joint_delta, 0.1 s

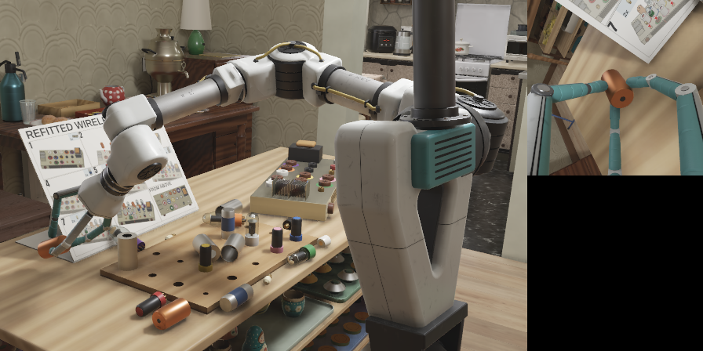R joints 109 8 -108 87 -124 58 80, 706 158 71, 68 19 -71, -68 -19 -71, 31, tips 0 -18 197, 22 12 199, -20 11 198. Torso joints 253. Base. Camera -347 737 548, 64 -72 -28, -74 -67 3

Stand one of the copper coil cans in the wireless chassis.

R521507516503527511479484t500500500i480496494m518498495 B500500500
